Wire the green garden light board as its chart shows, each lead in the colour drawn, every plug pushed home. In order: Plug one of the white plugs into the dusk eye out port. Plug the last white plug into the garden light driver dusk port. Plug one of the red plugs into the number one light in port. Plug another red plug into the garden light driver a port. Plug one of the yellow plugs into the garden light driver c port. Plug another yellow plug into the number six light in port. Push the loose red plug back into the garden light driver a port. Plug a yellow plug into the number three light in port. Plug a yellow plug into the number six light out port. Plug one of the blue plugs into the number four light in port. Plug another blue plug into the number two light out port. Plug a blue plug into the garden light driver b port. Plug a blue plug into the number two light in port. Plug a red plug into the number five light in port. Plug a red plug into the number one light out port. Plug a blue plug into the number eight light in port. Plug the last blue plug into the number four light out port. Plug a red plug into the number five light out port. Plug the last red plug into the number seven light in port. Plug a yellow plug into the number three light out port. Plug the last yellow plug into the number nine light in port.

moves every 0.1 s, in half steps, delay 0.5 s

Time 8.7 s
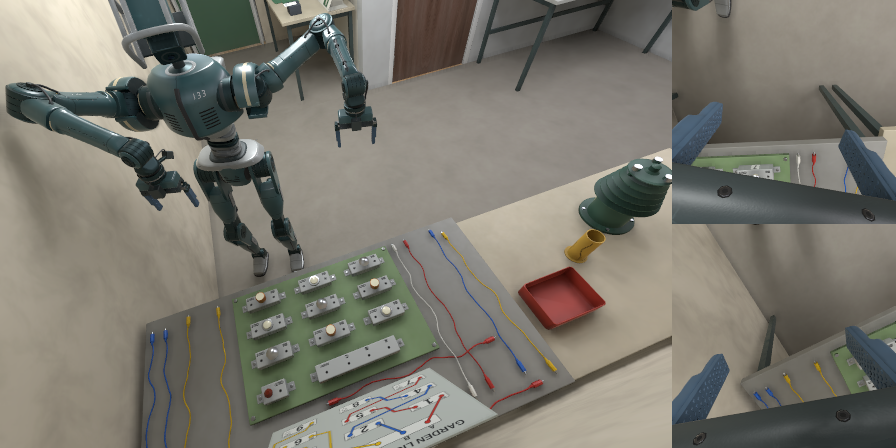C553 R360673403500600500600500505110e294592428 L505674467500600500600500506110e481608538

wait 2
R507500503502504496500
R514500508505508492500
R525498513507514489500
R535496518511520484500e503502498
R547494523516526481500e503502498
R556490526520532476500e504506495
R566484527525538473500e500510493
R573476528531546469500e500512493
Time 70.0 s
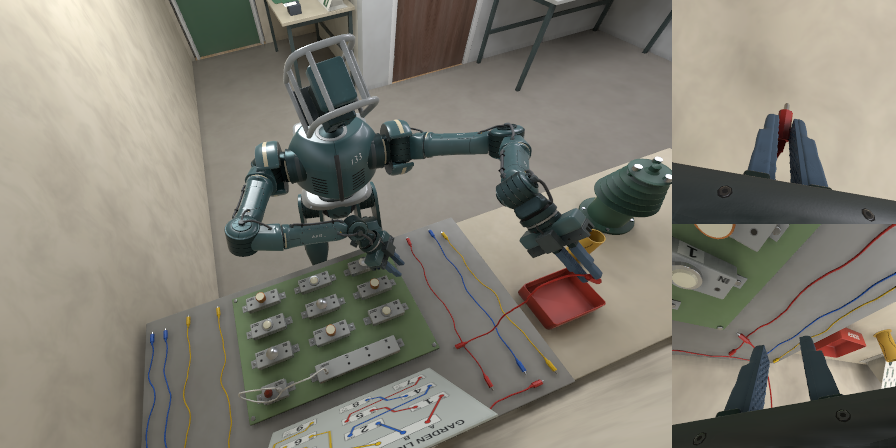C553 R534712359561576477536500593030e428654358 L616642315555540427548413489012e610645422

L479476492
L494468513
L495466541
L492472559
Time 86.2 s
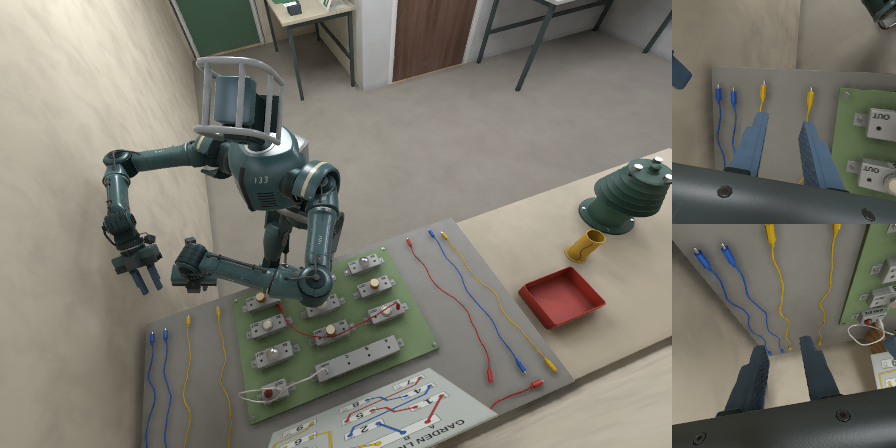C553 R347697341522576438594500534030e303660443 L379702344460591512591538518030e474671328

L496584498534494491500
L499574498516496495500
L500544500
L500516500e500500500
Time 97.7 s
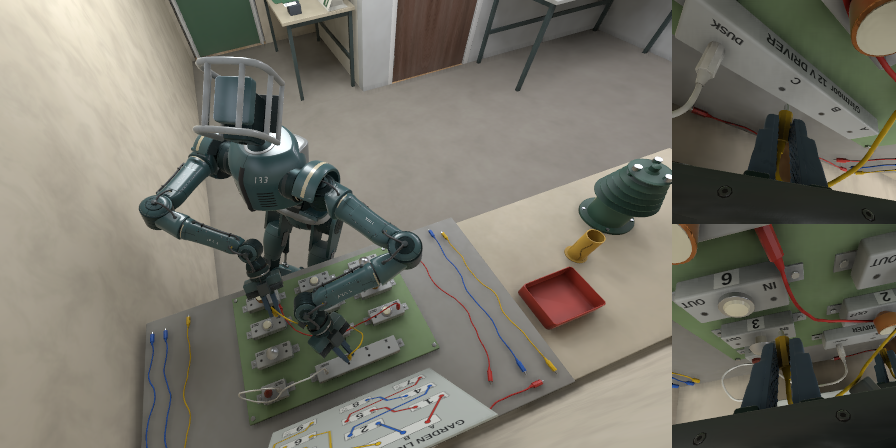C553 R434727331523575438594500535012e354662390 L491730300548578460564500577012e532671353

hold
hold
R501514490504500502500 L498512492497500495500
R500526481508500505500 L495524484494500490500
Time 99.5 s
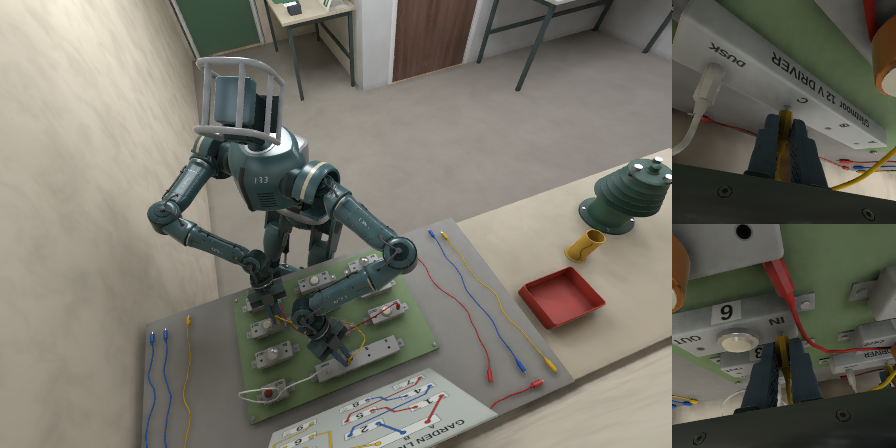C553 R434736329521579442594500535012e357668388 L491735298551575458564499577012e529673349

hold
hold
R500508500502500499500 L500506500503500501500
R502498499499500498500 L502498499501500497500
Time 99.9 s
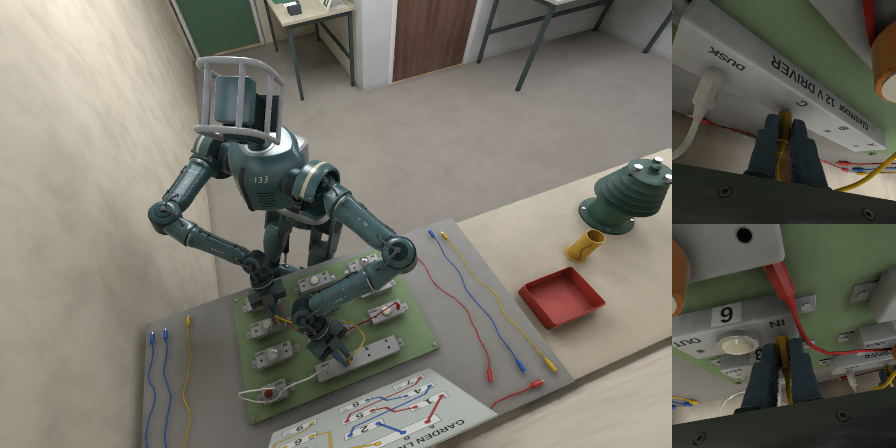C553 R434737329522579442594500535012e357669388 L490736298551575459563500577012e529672349

R501496497497500499500 L502496499498500497500
hold
hold
R501496497499500498510 L502496499500500500510
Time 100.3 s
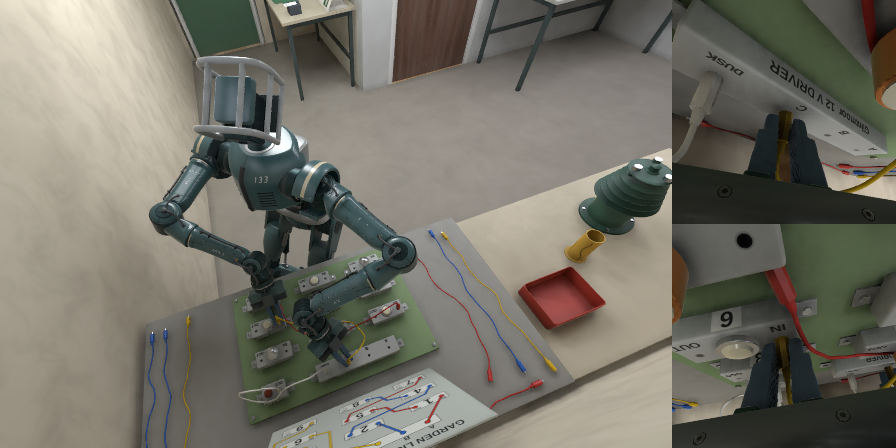C553 R434738329521579442594500535012e358669388 L491737298550576459564500577012e529672349

R501496497499500498509 L502496499499500498509
R500498500
hold
hold
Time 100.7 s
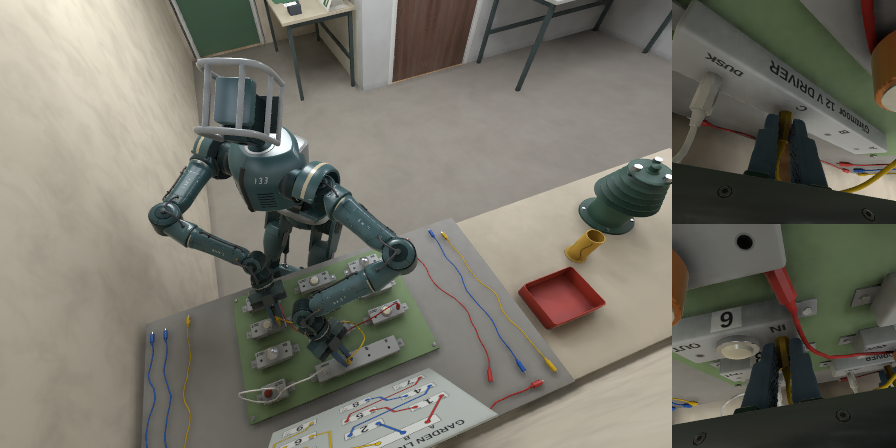C553 R434738329522578442594500535012e357670389 L491737298551575458564499577012e529672349

hold
R499490506e500486500 L496490505e500498500
R496480512 L491480508
R493472516 L486472511
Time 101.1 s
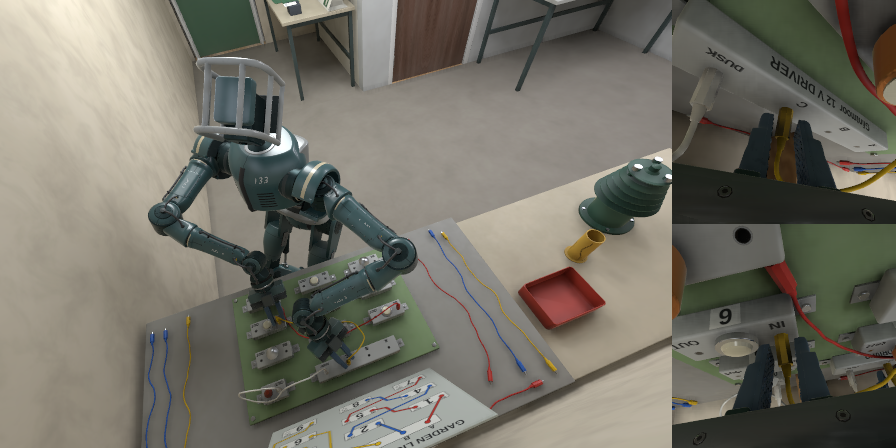C553 R435737329522578442594499535021e357669389 L491736298551575458564499577021e529672349

R493466516 L484466512
R492436517 L482440513500502504500
R491404520501500502506e484436512 L482408513500504507503
R493378519e483422518 L483386510498506508500
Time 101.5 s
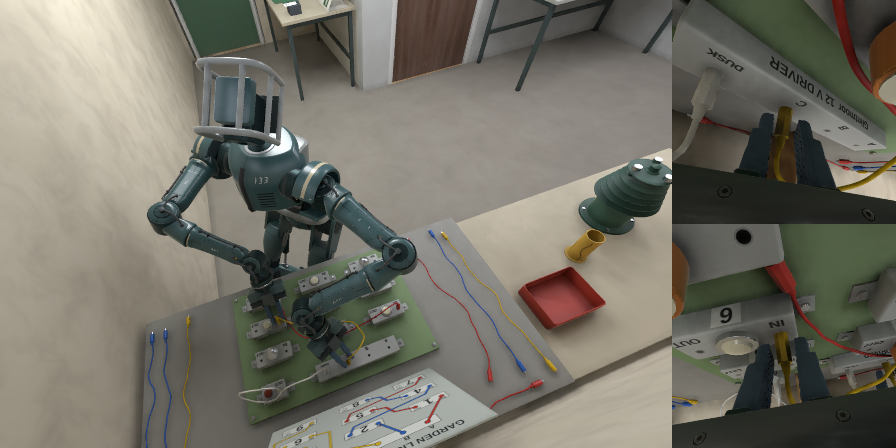C553 R434736329522578441594499535021e357668389 L490735298551575458564499577021e529672349

R492374517e483424522 L482380509497508511500
R472382520500500500500e465434531 L471386518495512515500
R446400526e444446542 L452402532497512518500
R412436536e417468556 L424438552505512523500
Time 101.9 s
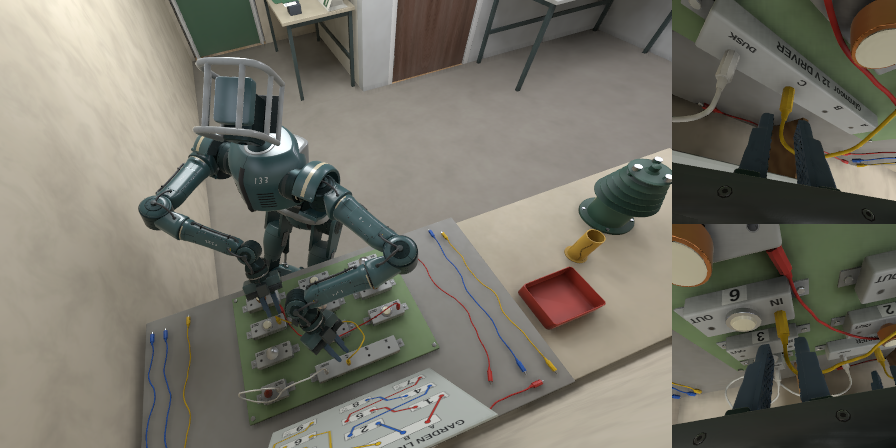C553 R433725333522578441594499535021e353663390 L487725301549576458565501576022e529670349

R389470545e399488569 L404472569516512526500
R378492549500502500500e392502581 L394494579526510524500
R377498552500504500500e397508589 L393502582533506519500
R375504553503510501500e407512597 L396510583539506514500e428464452
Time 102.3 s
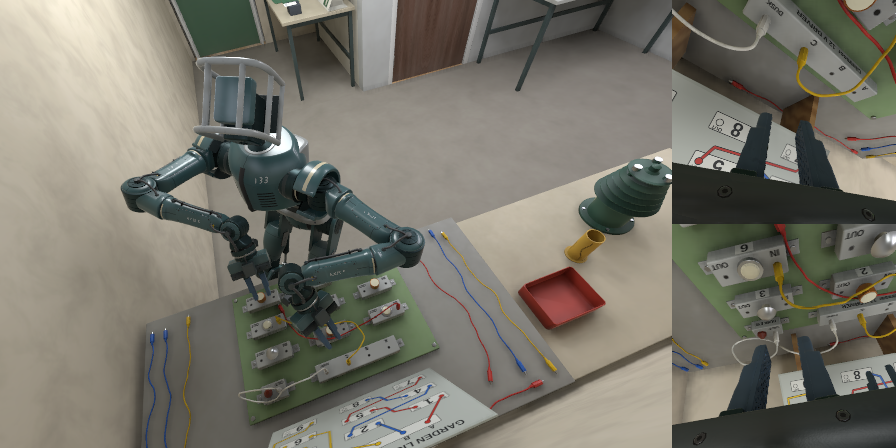C553 R429700337522578442594500535027e348647395 L481701304538579452570509571024e532666352

R373506553504516502500e419512604 L399516584541506510500e425464455
R373506553504520502500e429514610 L404532580537508507500e427482458
R373504553503524501500e438518613 L413556572536510508500e435506467
R371504554504526500500e449522619 L436588556534512514500
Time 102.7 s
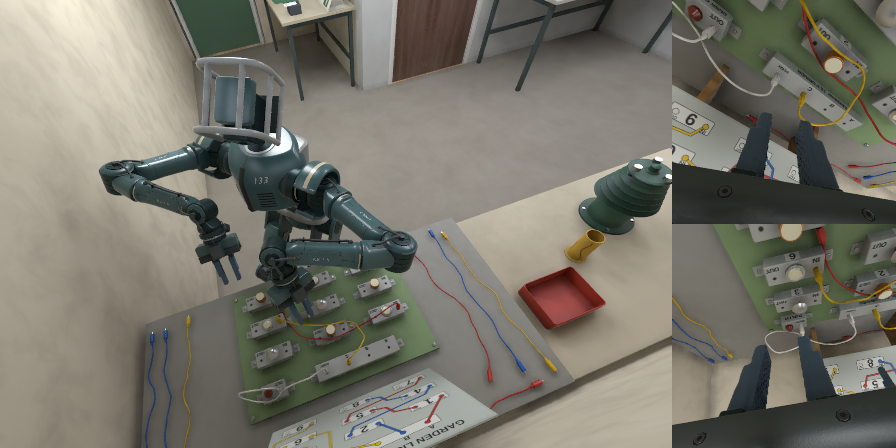C553 R406693347522578441594500534027e329643409 L462694319521590461573513567024e526662347

R373504553506528501500e459524620 L458608538530512519500
R374504552504530502500e471528617 L478614521525512522500
R372502551501532502500e481532618 L489612509520510521500e532564511
R370502552501532502500e490534617 L496596505512506516500
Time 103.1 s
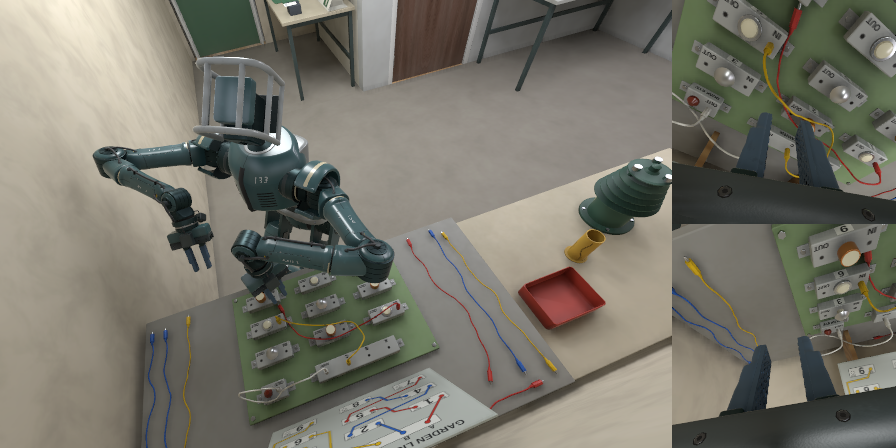C553 R380693358514579440597500523027e311645430 L441699336513598485576500564024e511656338

R370502552501532502500e498538612 L499578503
R373502553498532501500e509538602 L498544501502502503500
R370502552498532501500 L500518500
R373502553498528501500
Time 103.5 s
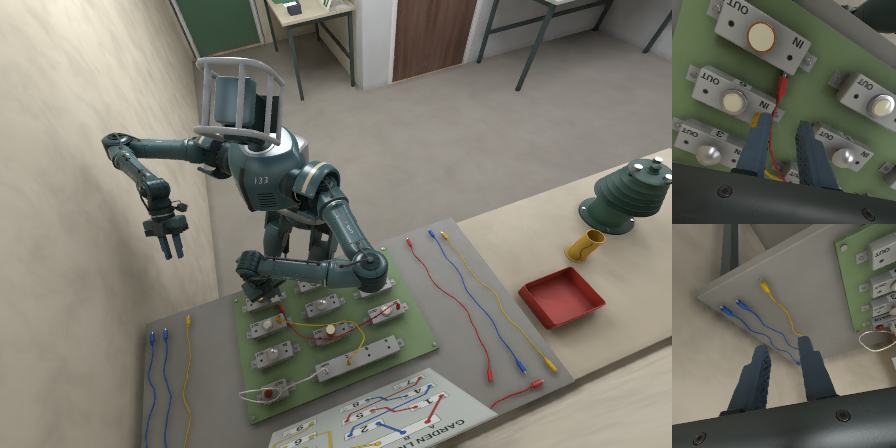C553 R354694369502580440600500503027e302651455 L433720342500600504582498557024e508664335

R374502552498526501500
R382506549497522502500
R395516543497518502500
R429534530498514501500
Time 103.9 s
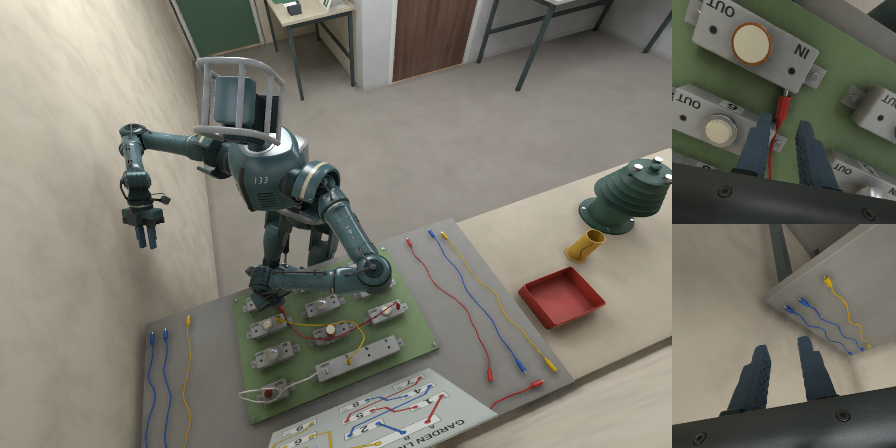C553 R327694380488579440598500481027e302658478 L433733343495600508583500555024e511672337

R460548515498510501500
R483536506498506501500
hold
hold
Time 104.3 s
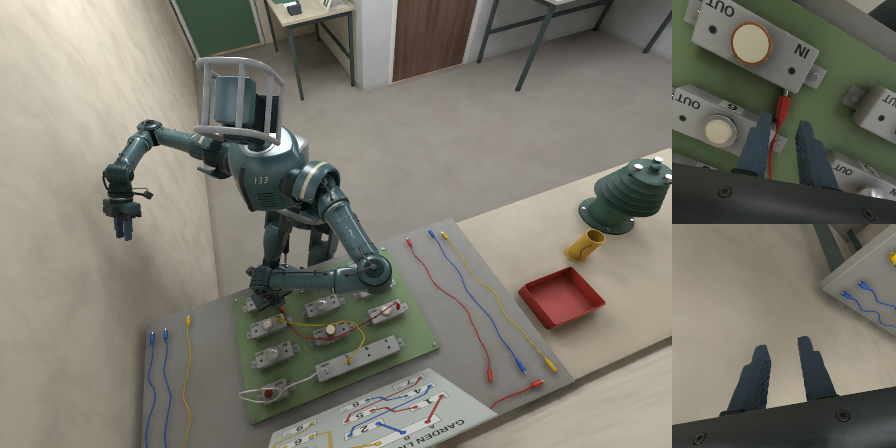C553 R301695391478578441593500465027e306666495 L433734343495600508583500555024e511673337

hold
L498522501492498495500
L498542501488496491500
L498550501485498491500
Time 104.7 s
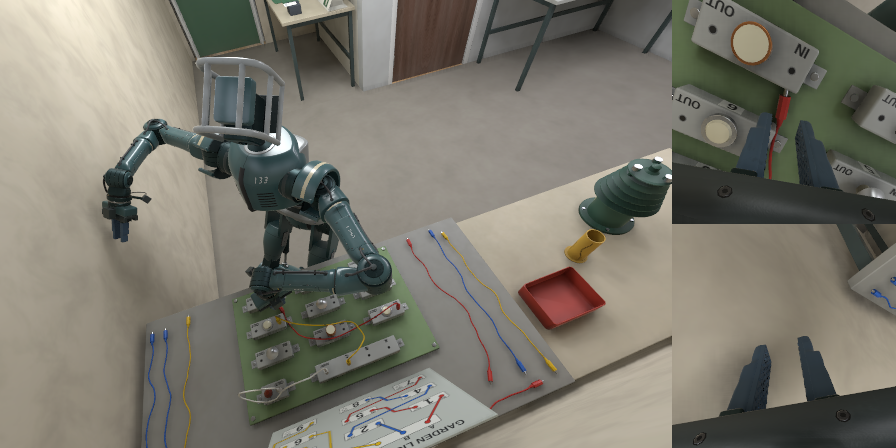C553 R293702394474577442591500459027e309669501 L433734343495600508583500555024e511673337

L498544501486498492500
L499538503491498494500
L500528500
L500516500
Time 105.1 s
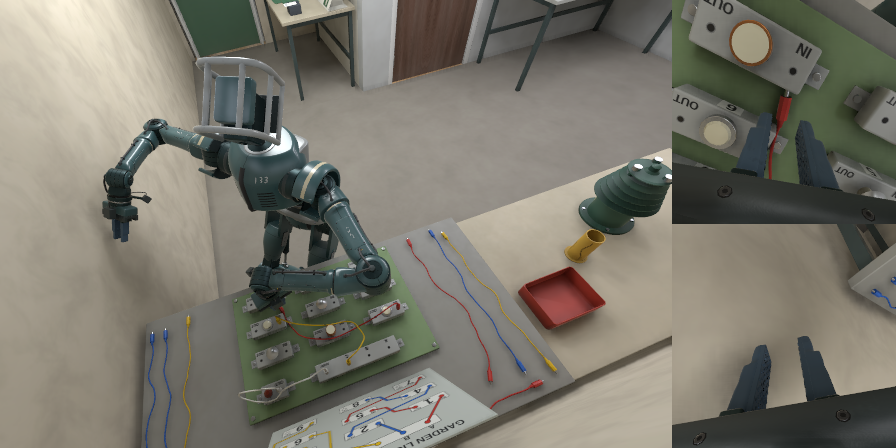C553 R293702394474577442591500459027e309669501 L433735343496600506583500556024e511673337

hold
hold
hold
L500500500500500500476
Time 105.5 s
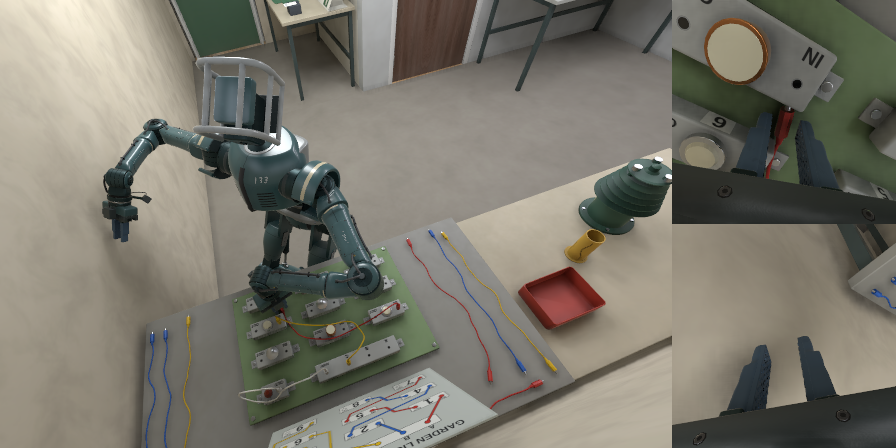C553 R293702394474577442591500459027e309669501 L433744343502600497582500557024e506677335

hold
hold
hold
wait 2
L506492501500504500500
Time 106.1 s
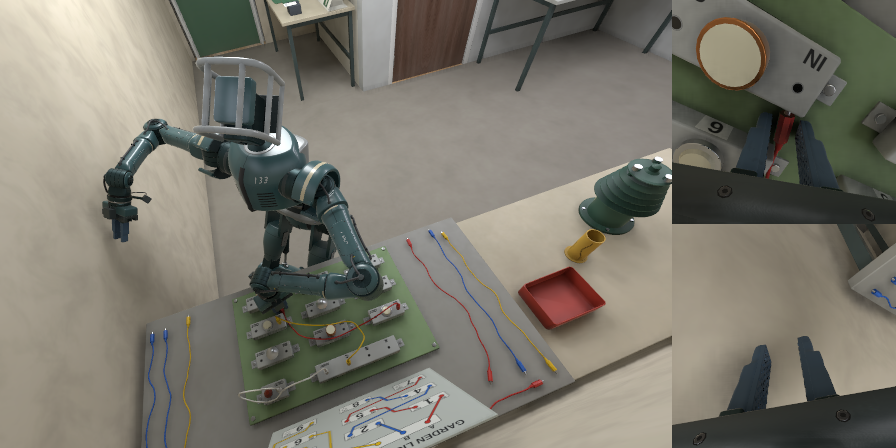C553 R293702394474577442591500459027e309669501 L433747343502600497582500557024e505678335

L517482504500508500500
L528480507500510500500
L539490509500514500500
L538504512500514500500
L527516509500512500500
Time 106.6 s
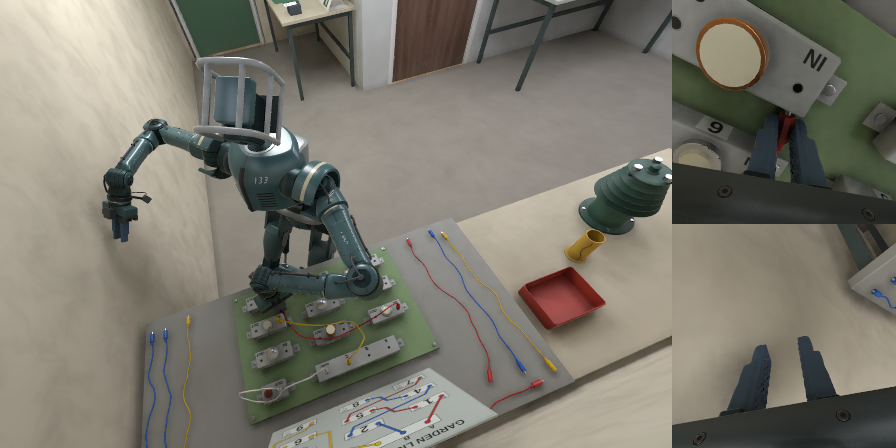C553 R293702394474577442591500459027e309669501 L433747343502600497582500557012e505678334

L515518505
R500502500
hold
hold
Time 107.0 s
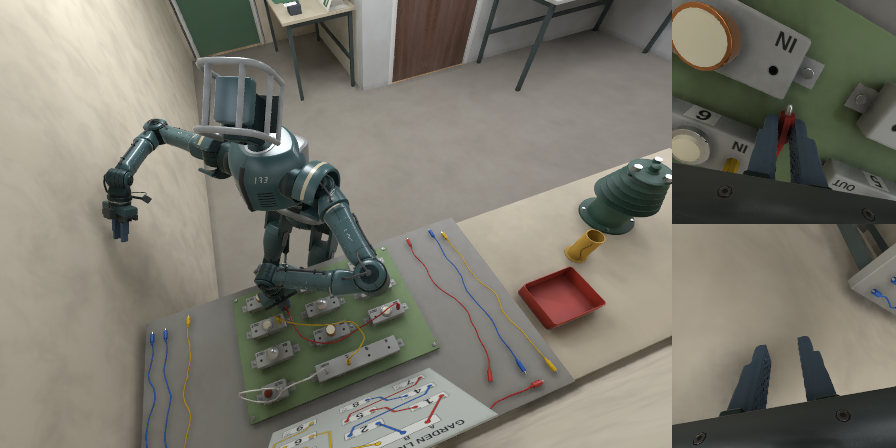C553 R293702394474577442591500459027e309669501 L438743344502600497586500551012e511676337

hold
L500500500500500500514
hold
hold
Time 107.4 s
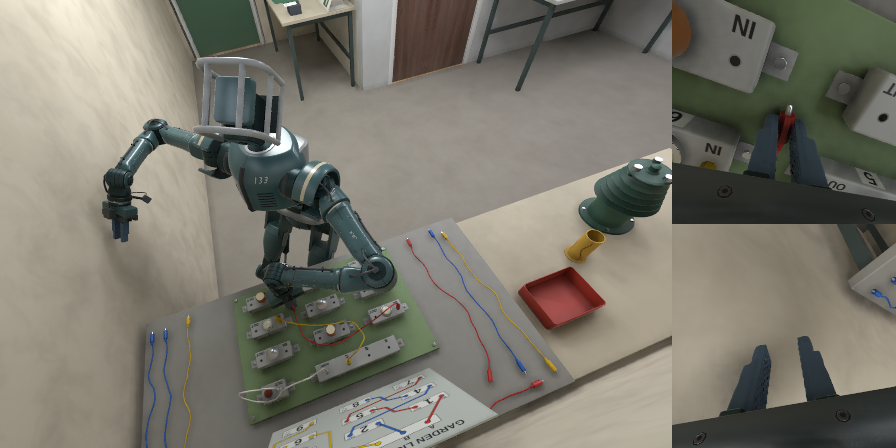C553 R293702394474577442591500459027e309669501 L442746345502600497589500547012e515677339

hold
L500492500507500503500
L500474500514500508500
L498468501528500515500
L499472506548500524500
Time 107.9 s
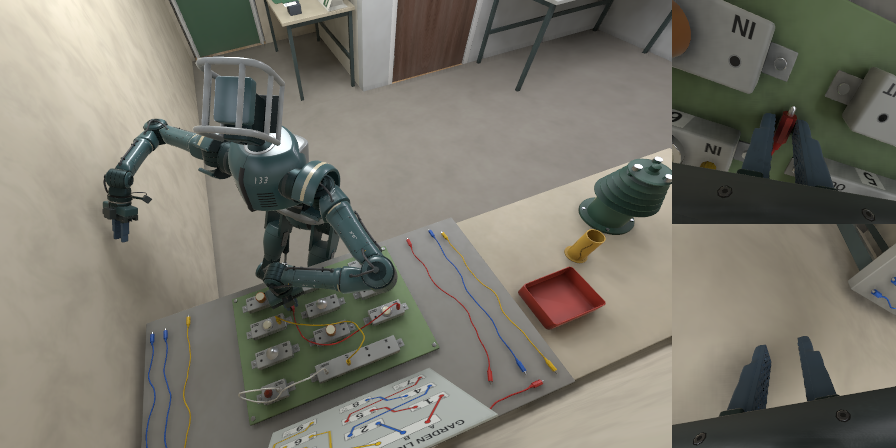C553 R294702394474577442591500459027e309669501 L442746345502600497589500547023e515677339

L497480507561500530500
L498482504568500533500
L498484501566500535500
L500482496566500535500
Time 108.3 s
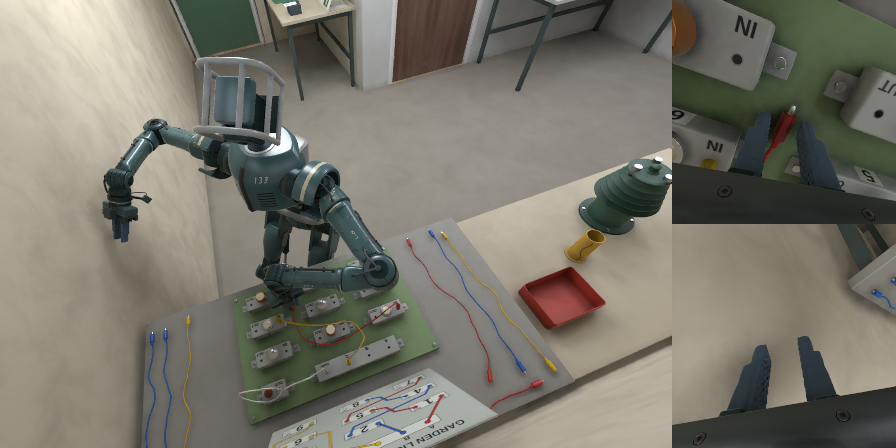C553 R294702394474577442591500459027e309669501 L442745345500600500589500546026e517676340

L501484494550500528500
L501492497526500515500
hold
hold
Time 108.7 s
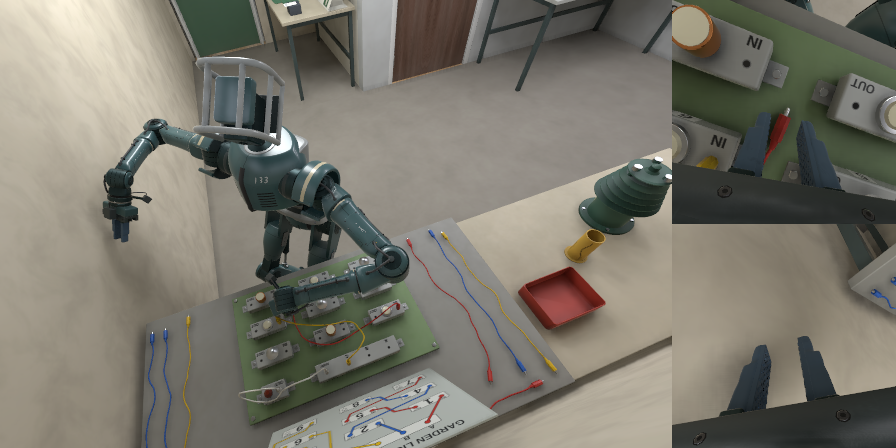C553 R294702394474577442591500459027e309669501 L442739347480590540589499546026e524675345

hold
L500500500
L500502500500504500500
L502520499500520500500e470502478
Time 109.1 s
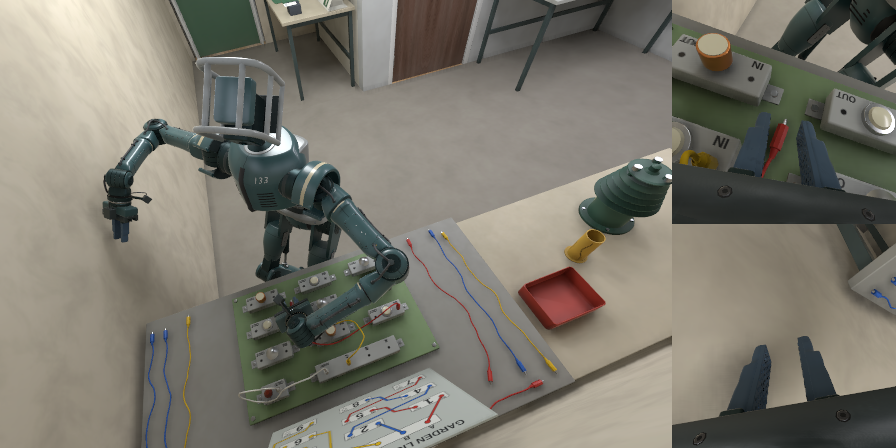C553 R294702394474577442591500459027e309669501 L442736345465566567588501547026e524679346

L503538498500536500500e452512468
L499542498499530498500
L499536503499514498500
L500522504
hold
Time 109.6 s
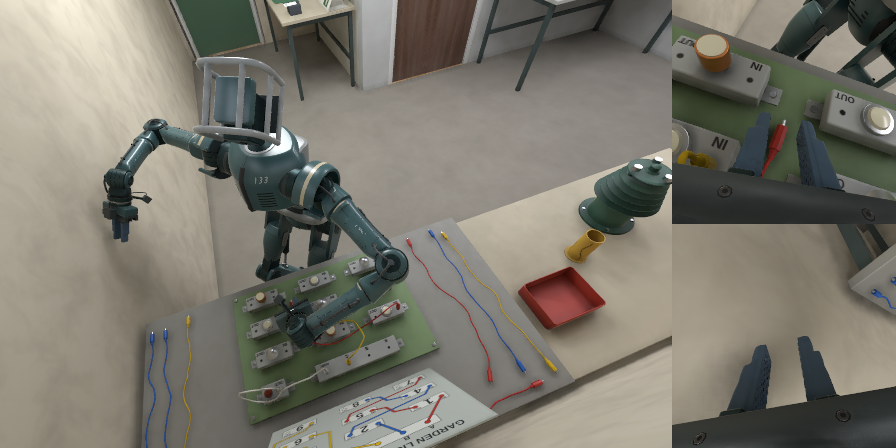C553 R294702394474577442591500459027e309669501 L442736346465565567589500546026e523679345

R500500500
hold
L499502503502500499474
hold
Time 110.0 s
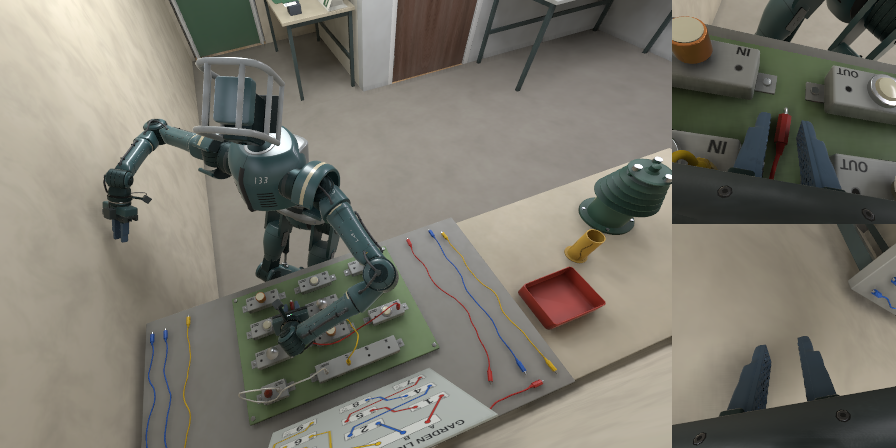C553 R293702394474577442591500459027e309669501 L442743345478566572596500529026e516681340

hold
hold
hold
hold
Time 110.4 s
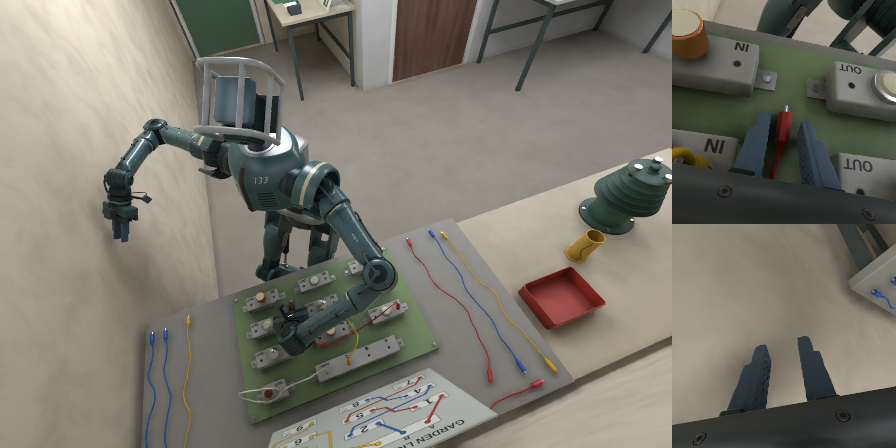C553 R294702394474577442591500459027e309669501 L442745345478566572596500529026e516682340

L501496502
L499476503
L499452503
L500432504494500499500
L504422502491500496500
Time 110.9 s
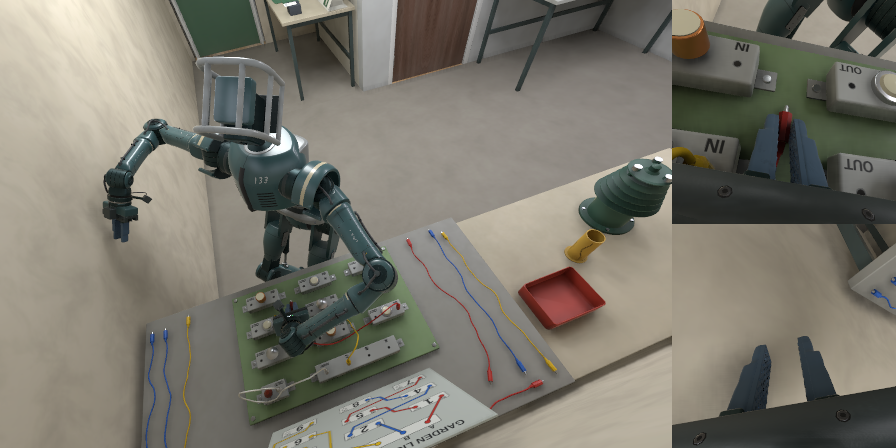C553 R294702394474577442591500459027e309669501 L442745346478565572596500529012e516682340

L509422499477500493500
L515430498462500488500
L523438495450498484500
L527440495447498483500
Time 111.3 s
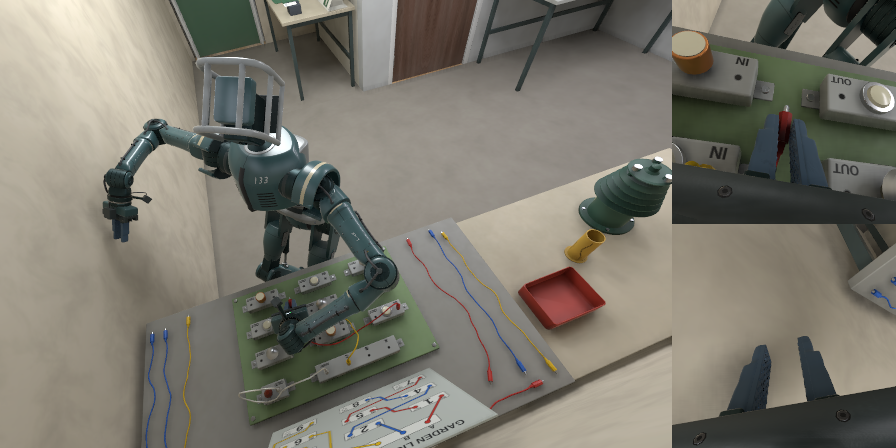C553 R294702394474577442591500459027e309669501 L442740346478566572596500529012e517680341

L527442495456498485500
L526446496465500489500
L515468498480500494500
L507490500
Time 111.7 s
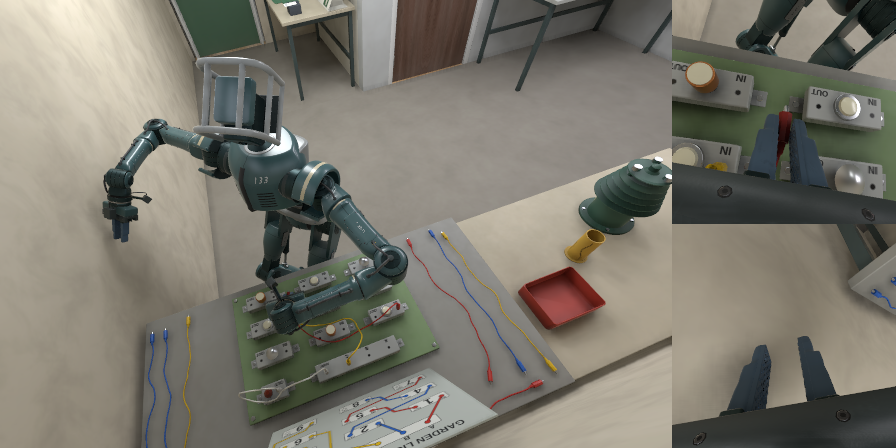C553 R294702394474577442591500459027e309669501 L444723346483581557596500529012e522674344

hold
L500500500
B500501501
B497503510
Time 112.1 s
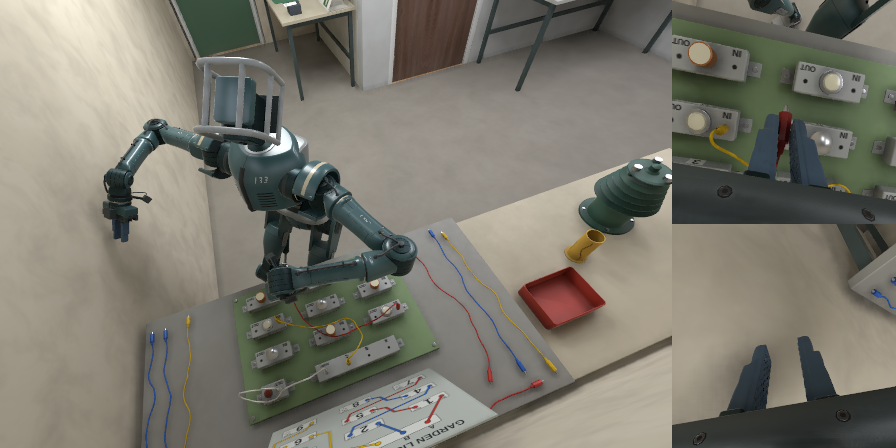C553 R294702394474577442591500459027e309669501 L450711345491595530595500530012e527668347

B493508525
B488513543
L503500501500500500500 B483517557
B480519567
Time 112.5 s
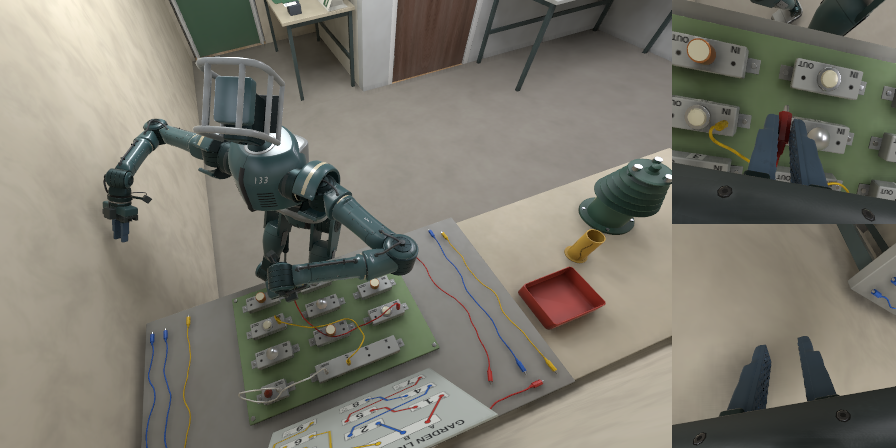C553 R294702394474577442591500459027e309669501 L450711345491595529595499530012e527667348

L501500502 B480520569
B481519565
B484516555
B488512542
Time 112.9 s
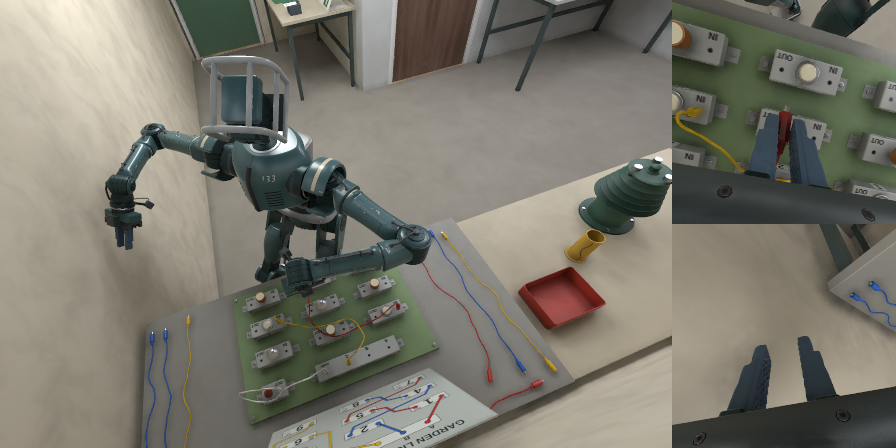C553 R303702383479577440594500467027e309669493 L463711348489595528592499538012e537667355

B493507526
hold
R498500501500500500500
hold
